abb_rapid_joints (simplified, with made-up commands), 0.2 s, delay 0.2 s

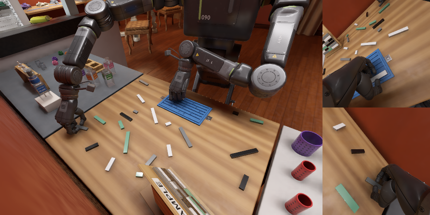R joints 79 50 -105 62 89 -34 9, 587 -399 1, -13 -1 -99, 98 12 -13, 2, tips 18 33 106, 19 58 108, 6 44 71, -10 40 63, -21 39 57. L joints 51 4 -94 114 24 -102 94, 251 -95 9, -20 3 -98, -97 16 20, 8, tips 18 -30 107, 18 -63 108, 6 -44 74, -10 -40 66, -22 -39 59. Torso joints 298. Base. Camera 809 127 490, -64 -37 -67, -45 89 -6
T_ROB_R: MoveAbsJ [78.8,49.7,-104.9,61.9,89.5,-34.4,8.6], v10, fine, tool0;
T_ROB_R: g_MoveTo 2.5;
T_ROB_R: Set_thumb [18.1,33.3,106.2];
T_ROB_R: Set_index [18.8,58.0,108.0];
T_ROB_R: Set_middle [6.5,43.7,70.6];
T_ROB_R: Set_ring [-9.8,40.1,62.8];
T_ROB_R: Set_little [-20.9,39.4,56.8];
T_ROB_L: MoveAbsJ [51.3,3.6,-94.3,113.6,23.9,-102.3,94.0], v10, fine, tool0;
T_ROB_L: g_MoveTo 8.1;
T_ROB_L: Set_thumb [17.5,-30.4,106.5];
T_ROB_L: Set_index [18.2,-63.2,107.6];
T_ROB_L: Set_middle [6.4,-43.8,74.2];
T_ROB_L: Set_ring [-10.2,-40.0,65.9];
T_ROB_L: Set_little [-21.8,-39.3,59.2];
Set_torso [298.5];
Set_base [0.0,0.0,0.0];

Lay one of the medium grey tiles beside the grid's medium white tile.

T_ROB_R: MoveAbsJ [79.3,50.0,-104.9,62.5,89.2,-34.9,9.0], v30, fine, tool0;
T_ROB_R: g_MoveTo 0.3;
T_ROB_R: Set_thumb [18.4,36.6,104.0];
T_ROB_R: Set_index [19.4,53.7,105.8];
T_ROB_R: Set_middle [6.5,43.7,65.5];
T_ROB_R: Set_ring [-9.8,41.0,58.0];
T_ROB_R: Set_little [-21.2,40.5,53.5];
T_ROB_L: MoveAbsJ [51.4,3.5,-94.0,114.0,24.2,-102.8,93.9], v20, fine, tool0;
T_ROB_L: g_MoveTo 9.2;
T_ROB_L: Set_thumb [17.6,-30.2,106.6];
T_ROB_L: Set_index [17.2,-64.2,107.6];
T_ROB_L: Set_middle [6.4,-43.8,74.3];
T_ROB_L: Set_ring [-10.3,-40.0,65.6];
T_ROB_L: Set_little [-21.5,-39.3,59.2];
Set_base [-0.1,-0.1,0.0];
